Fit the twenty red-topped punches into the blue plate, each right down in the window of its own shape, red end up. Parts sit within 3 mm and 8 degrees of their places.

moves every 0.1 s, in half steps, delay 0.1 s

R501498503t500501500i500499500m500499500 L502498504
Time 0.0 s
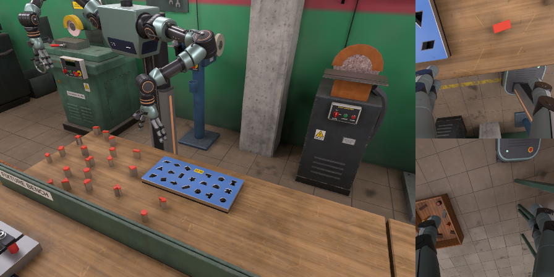C531 R267609628500600500580500439126t500425646i512574647m488574647e283503690 L438652511500600500420500561126t500575645i512426647m488426647e498563553

R501500503t500509500i500491500m500491500
R501502503t500512500i500488500m500488500
Rt500511500i500489500m500489500
Rt500508499i500490499m500490499
Rt500507500i500489500m500489500
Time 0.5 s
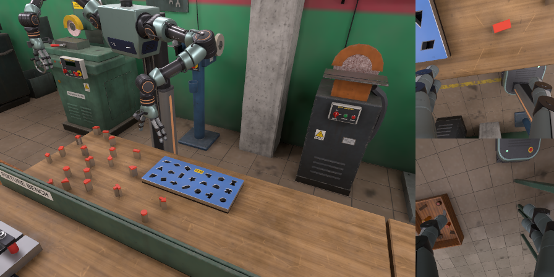C531 R267609628500600500579500439107t500437646i512561647m488561647e283503690 L438653511500600500421500561126t500575645i512426647m488426647e498563553

Rt500506500i500489500m500489500
Rt500506500i500488500m500488500
Rt500507500i500489500m500489500
Rt500507500i500489500m500489500
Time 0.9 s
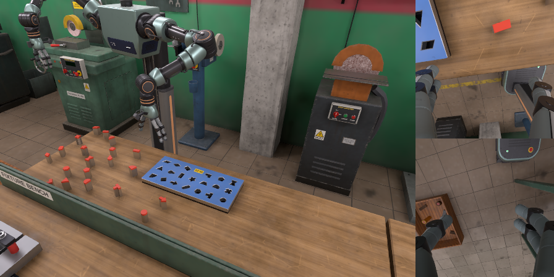C531 R267609628500600500579500439087t500444646i512548647m488548647e283503690 L438653511500600500421500561126t500575645i512426647m488426647e498563553

R501498506t500508500i500488500m500488500
Rt500509500i500488500m500488500
Rt500509500i500488500m500488500
Rt500509500i500488500m500488500
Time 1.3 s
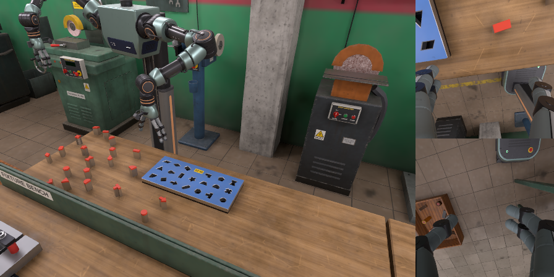C531 R267609628500600500579500439067t500452646i512537647m488537647e283503690 L438653511500600500421500561126t500575645i512426647m488426647e498563553

Rt500509500i500488500m500488500
Rt500512500i500487500m500487500
Rt500512500i500494500m500494500
R501496503t500512500i500494500m500494500 L501494503e500498500
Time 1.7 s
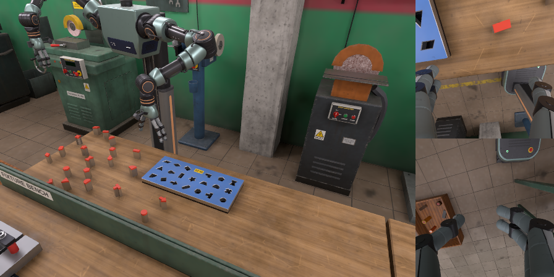C531 R267609628500600500579500439043t500463646i512523647m488523647e283503690 L438653511500600500421500561126t500575645i512426647m488426647e498563553

R501486503t500513500e500486500 L501484503e500488500
R501468503t500502499i500497499m500497499e500470500 L501466503e498466499
R501452503t500505498i500495498m500495498e502456501 L503450502e495440492
R501444503t500505500i500499500m500499500e503450502 L504442505e494428491
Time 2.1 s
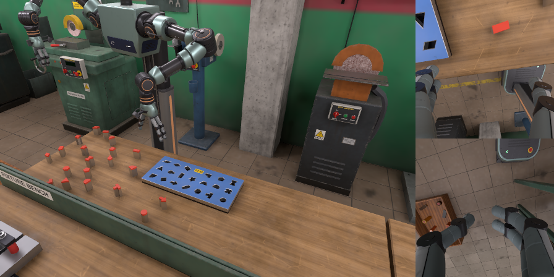C531 R267605628500600500579500439024t500476646i512517647m488517647e283498691 L437648511500600500421500561126t500575645i512426647m488426647e498557552

R501444503t500506499i500497499m500497499e503450499 L504442505e495436492
R501448503t500508498i500496499m500496499e501450498 L502446504e498448499
R501452503t500501500i500501500m500501500e499452497 L503450502e500454500
R501458503t500500501e499456494 L503456502e502462504
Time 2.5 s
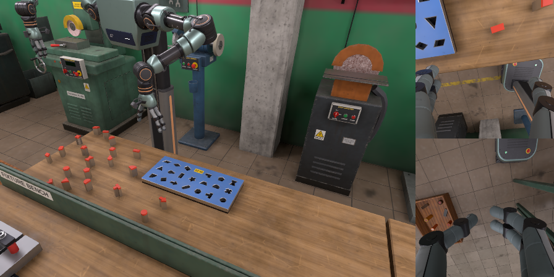C531 R267595628500600500580500439016t500482644i512515646m488515646e284490691 L437638511501600501421500561126t500575645i512426647m488426647e498547551

R501468503e495460492 L504466505e507488511
Ri500502501m500502501 L502482504e507504511
Le506506506
hold
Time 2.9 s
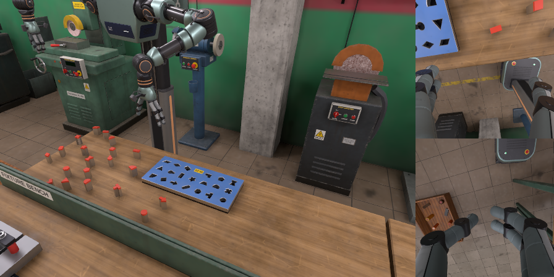C531 R267589628500600500579500439017t500482645i512516646m488516646e283483690 L438632511500600500420500561126t500575645i512426647m488426647e499543553

R501496503
hold
hold
B501501504
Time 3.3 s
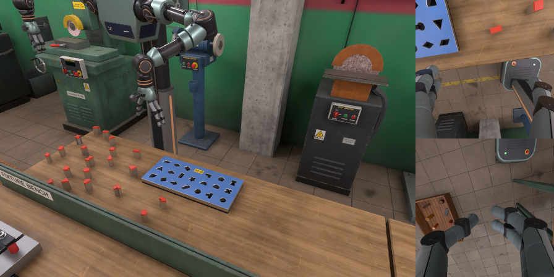C531 R267589628500600500579500439018t500482645i512517647m488517647e283483690 L438632511500600500420500561126t500575645i512426647m488426647e499544553

B503504512
B505507521
B507510530
B509512537
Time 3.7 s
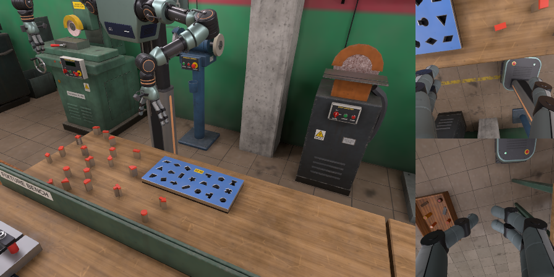C531 R268589621500600500582500443018t500482645i512517647m488517647e282483681 L444632511500600500418500557126t500575645i512426647m488426647e505544555

B511515546
B512518553
B514521561
B515523566
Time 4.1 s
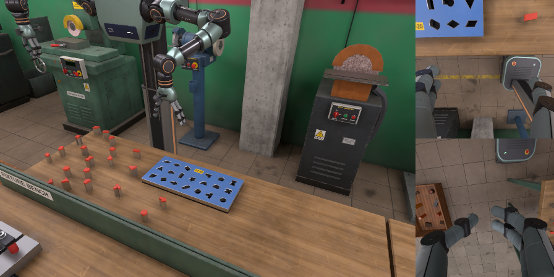C531 R277589595500600500589500454018t500482645i512517647m488517647e283483655 L465632510500600500411500546126t500575645i512426647m488426647e521544564

B516524572
B517526577
B517527580
B518528583
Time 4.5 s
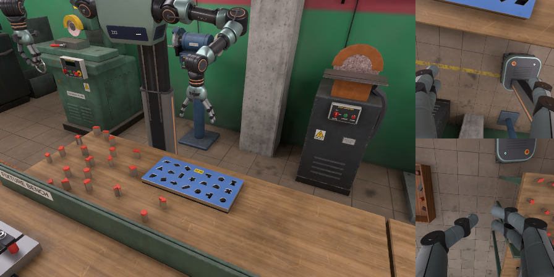C531 R294589564500600500596500471018t500482645i512517647m488517647e287483628 L494632514500600500404500529126t500575645i512426647m488426647e537544575

B518529585
B519529587
B519530588
B519529588
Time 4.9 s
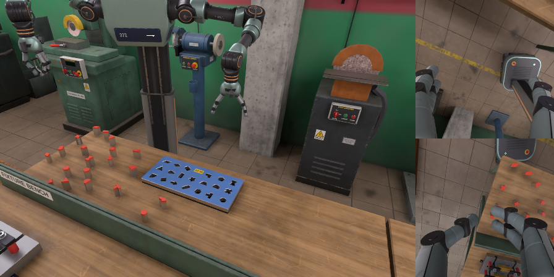C531 R328589524500600500600500498018t500482645i512517647m488517647e307483579 L535632530500600500400500502126t500575645i512426647m488426647e562544604

B519529586
B518528583
B518528581
B517525575
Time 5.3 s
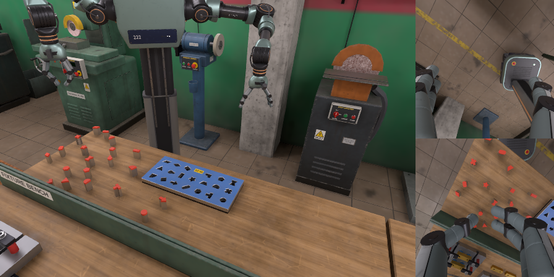C531 R368589497500600500597500523018t500482645i512517647m488517647e334483546 L567632554500600500403500477126t500575645i512426647m488426647e575544631

B515523569
B514521564
B513520559
B512516550
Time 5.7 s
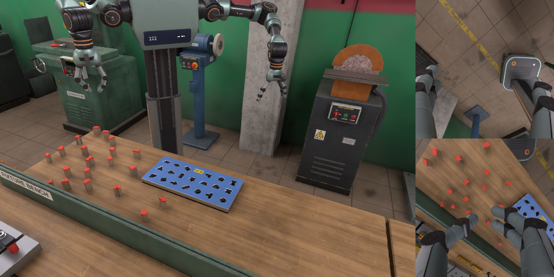C531 R404589483500600500591500541018t500482645i512517647m488517647e359483525 L588632577500600500409500459126t500575645i512426647m488426647e580544653

B510515544
B508511535
B506509527
B504506519
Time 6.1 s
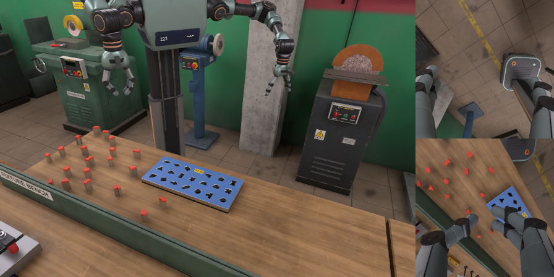C531 R427589478500600500586500552018t500482645i512517647m488517647e375483515 L598632594500600500414500448126t500575645i512426647m488426647e581544667

B503503510
hold
hold
hold
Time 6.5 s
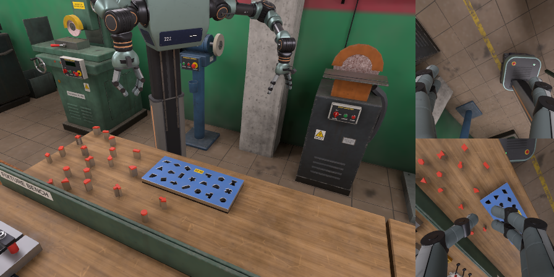C531 R431589478500600500584500554018t500482645i512517647m488517647e378483514 L600632598500600500416500446126t500575645i512426647m488426647e581544669

hold
L500498504
hold
hold
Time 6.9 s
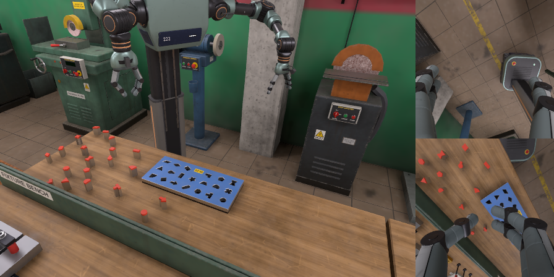C531 R431589477500600500584500554018t500482645i512517647m488517647e378483514 L599632597500600500416500446126t500575645i512426647m488426647e581544669

hold
hold
hold
R499500502
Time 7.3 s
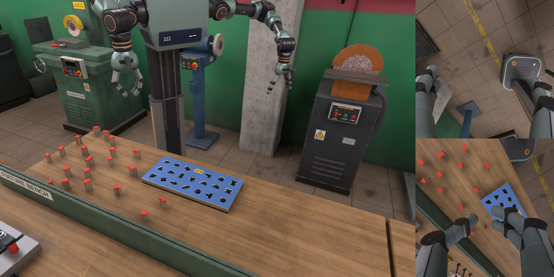C531 R431589477500600500584500554018t500482645i512517647m488517647e378483514 L599632597500600500416500446126t500575645i512426647m488426647e581544669

R502502501502498497500
R506506501501496494500
R508512503502494489500
R511518502504492486500
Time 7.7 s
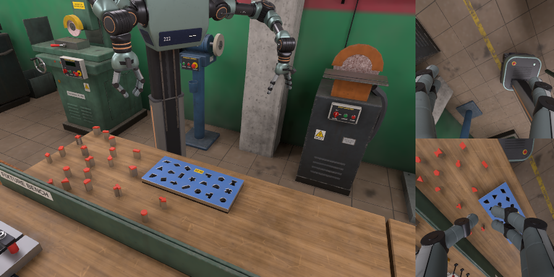C531 R432590477503600501583497555018t500482645i512517647m488517647e378484513 L599632597500600500416500446126t500575645i512426647m488426647e581544669

R514520500506492483500
R517524499506490480500
R521526497502488478500
R521530497502488475500
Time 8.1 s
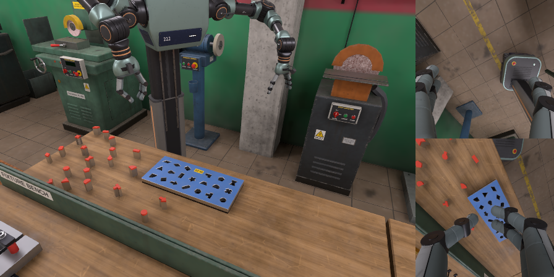C531 R436594477515599505578485560018t500482645i512517647m488517647e375489511 L599632597500600500416500446126t500575645i512426647m488426647e581544669

R523530493501488472500
R521534492500490469500
R517536487497490467500
R515538483492492467500
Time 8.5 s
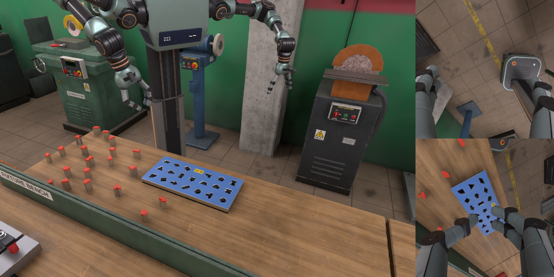C531 R442601475534594508569470566018t500482645i512517647m488517647e370497508 L599632597500600500416500446126t500575645i512426647m488426647e581544669

R512540481488494466500
R506544475485496467500
R499544471482500468500
R492540460476506471500
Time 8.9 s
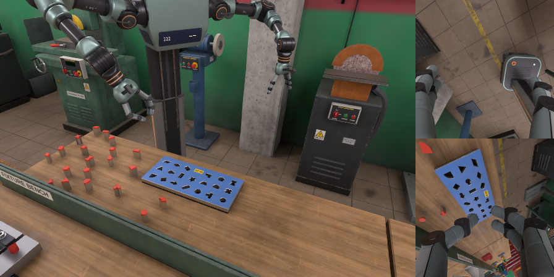C531 R445611469557582501556460572018t500482645i512517647m488517647e360515507 L599632597500600500416500446126t500575645i512426647m488426647e581544669

R488530443470516469500
R481514417463528469500
R473490393456540472500
R459472380456550477500
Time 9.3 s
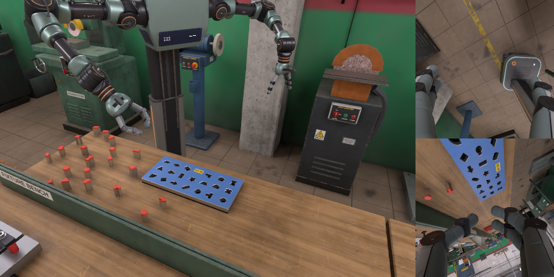C531 R441614452570565470562466571018t500482645i512517647m488517647e352529512 L599632597500600500416500446126t500575645i512426647m488426647e581544669

R443460377458558483500e477546526
R422460383464562489500e481542523
R400468392470566495500e481546526
R384482411477568502500e483552527 Le501498498
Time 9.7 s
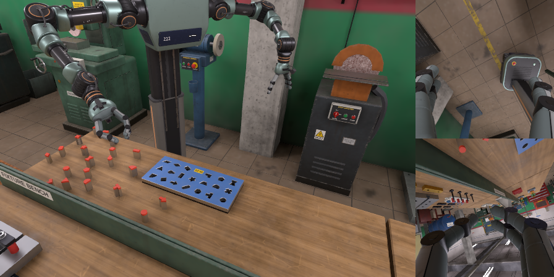C531 R429608429557548433582475551018t500482645i512517647m488517647e348535515 L599632597500600500416500446126t500575645i512426647m488426647e581544669

R372496434486568508500e488552523
R361514455495570511500e490552524 Le501498498
R361532481508566514500
R365548505519564519500
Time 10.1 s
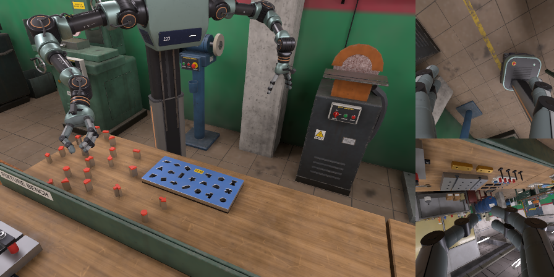C531 R398610416511546412599484503018t500482645i512517647m488517647e345548521 L599632597500600500416500446126t500575645i512426647m488426647e581544669

R364564525529562521500
R368576545541554521500
R380578552549542519500
R395568550551530516500
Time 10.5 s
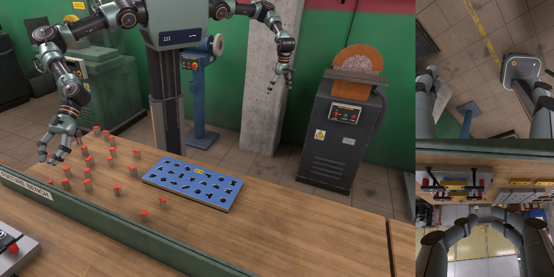C531 R370626423471567431594504465018t500482645i512517647m488517647e346557525 L599632597500600500416500446126t500575645i512426647m488426647e581544669

R410558545551520509500
R422548541548512502500
R435542540545508495500
R448534538541506491500
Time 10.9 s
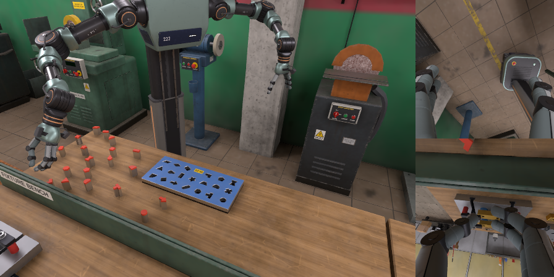C531 R355637431464583457589518459018t500482645i512517647m488517647e347560525 L599632597500600500416500446126t500575645i512426647m488426647e581544669

R461530537536502487500
R470526536531500484500
R479522534528498482500
R486516529524498480500
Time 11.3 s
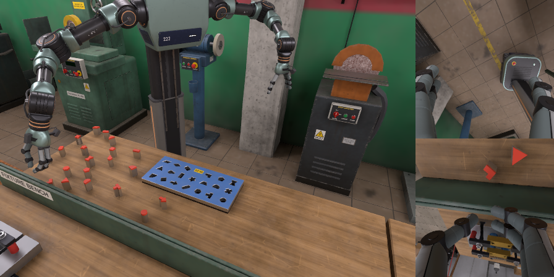C531 R347644440474595482591519464018t500482645i512517647m488517647e348562524 L599632597500600500416500446126t500575645i512426647m488426647e581544669

R491512525520498479500
R496510521517498480500
R499508521514496481500
R501504517511496483500
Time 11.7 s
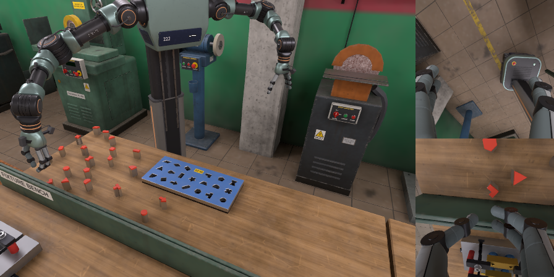C531 R347647444486599494594511467018t500482645i512517647m488517647e349563523 L599632597500600500416500446126t500575645i512426647m488426647e581544669

R500502514508496484500
R503500511506498487500
R502500508504498490500
R501500506503498492500
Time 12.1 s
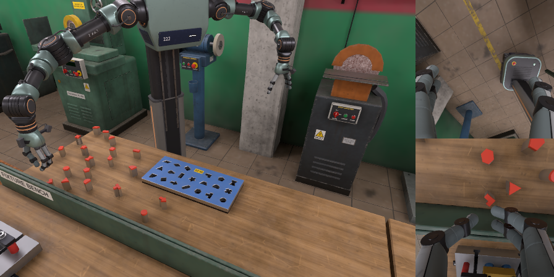C531 R348648447498600499595502470018t500482645i512517647m488517647e350564522 L599632597500600500416500446126t500575645i512426647m488426647e581544669

hold
R501498503
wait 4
R501496503
hold
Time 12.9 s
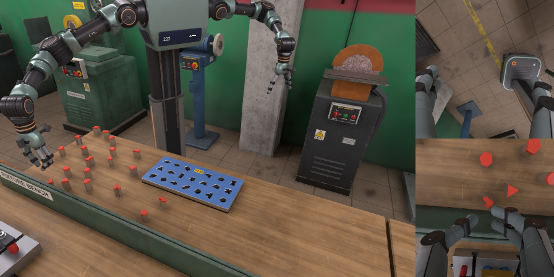C531 R348648447500600500595500470018t500482645i512517647m488517647e350564522 L599632597500600500416500446126t500575645i512426647m488426647e581544669

hold
hold
R504500500
R509502496501500498500
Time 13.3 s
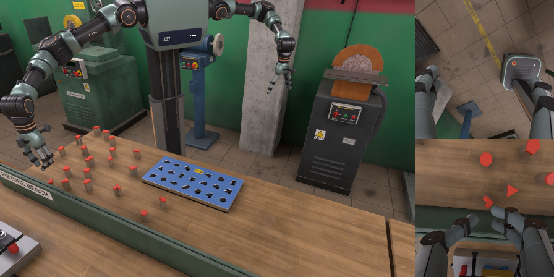C531 R348648447500600500595500470018t500482645i512517647m488517647e350564522 L599632597500600500416500446126t500575645i512426647m488426647e581544669

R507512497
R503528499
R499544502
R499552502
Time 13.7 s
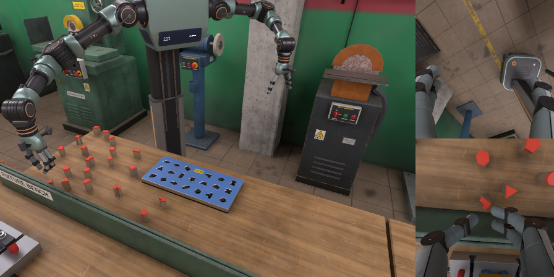C531 R349652446500600501595500470018t500482645i512517647m488517647e353568522 L599632597500600500416500446126t500575645i512426647m488426647e581544669

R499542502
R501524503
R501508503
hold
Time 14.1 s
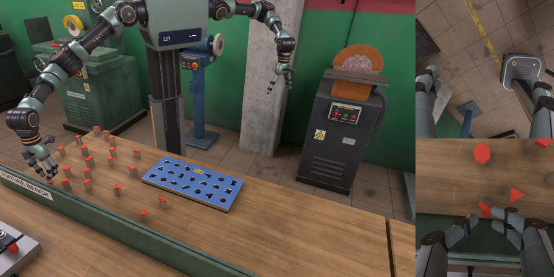C531 R349660446500600501595500470018t500482645i512517647m488517647e358575521 L599632597500600500416500446126t500575645i512426647m488426647e581544669

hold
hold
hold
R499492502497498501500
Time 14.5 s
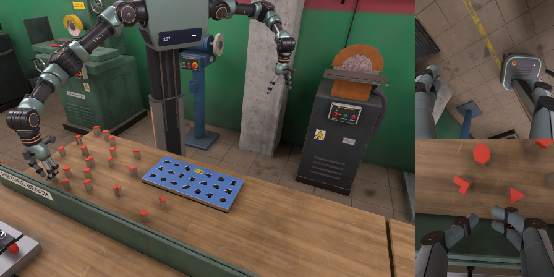C531 R349660446500600501595500470018t500482645i512517647m488517647e358575521 L599632597500600500416500446126t500575645i512426647m488426647e581544669

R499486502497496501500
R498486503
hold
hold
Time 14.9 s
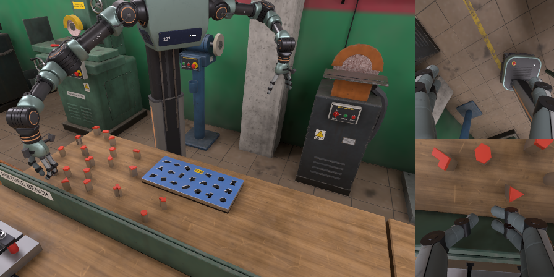C531 R349658446500600499596500472018t500482645i512517647m488517647e356574521 L599632597500600500416500446126t500575645i512426647m488426647e581544669

hold
B502504497
B507514489
B513525481
B516530477
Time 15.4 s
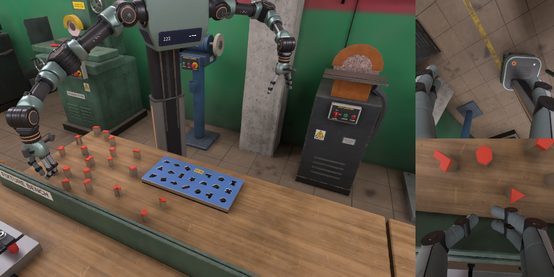C531 R348659448501600500595499470018t500482645i512517647m488517647e359574525 L601631595500600500415501448126t500575645i512426647m488426647e588544666

B513524483
hold
hold
hold
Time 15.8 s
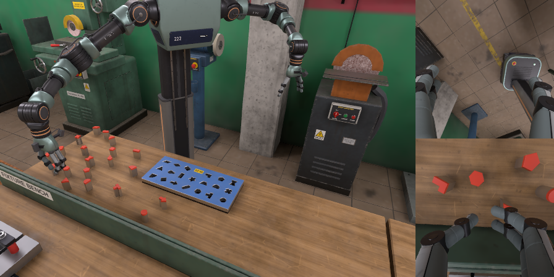C531 R356656453499600499594501466018t500482645i512517647m488517647e364573528 L614634590499600500413499451126t500575645i512426647m488426647e597544662

hold
hold
hold
hold
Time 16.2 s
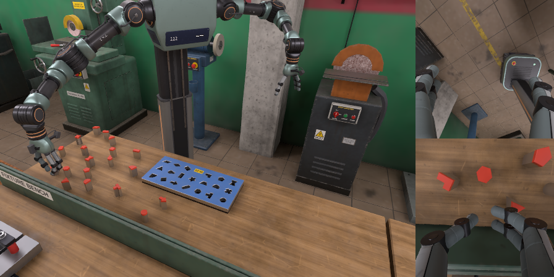C531 R350659453501600500594499466018t500482645i512517647m488517647e363574528 L608631590500600500413501451126t500575645i512426647m488426647e596544662

hold
hold
hold
R486502508500494500500
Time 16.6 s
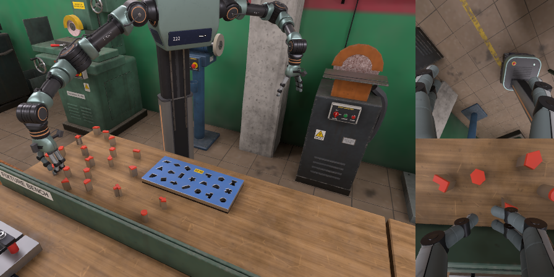C531 R353658453500600499594500466018t500482645i512517647m488517647e363573528 L611632590500600500413500451126t500575645i512426647m488426647e596544662

R482500514500484500500
R470498526500470500500
R460500534500464500500
R466506528500470500500
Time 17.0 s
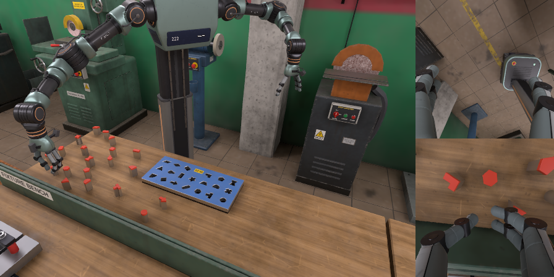C531 R349658455500600500597500477018t500482645i512517647m488517647e361572529 L610632590500600500413500451126t500575645i512426647m488426647e596544662

R480512516500484500500
R493510507
hold
hold
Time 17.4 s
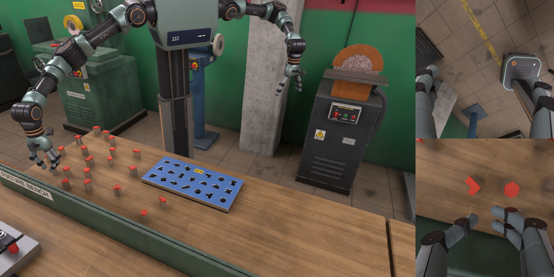C531 R344660459500600500600500491018t500482645i512517647m488517647e359570531 L610632590500600500413500451126t500575645i512426647m488426647e596544663

R502498501
hold
hold
R498488503500496500500
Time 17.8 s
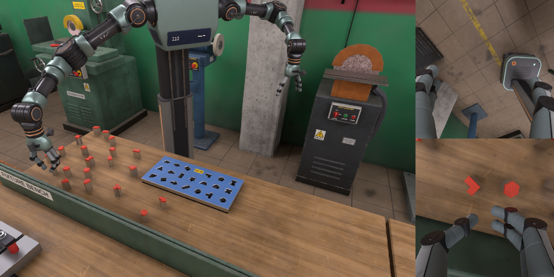C531 R344660459500600500600500491018t500482645i512517647m488517647e359571531 L610632590500600500413500451126t500575645i512426647m488426647e596544662

R499480502501494498500
R499482502
hold
hold
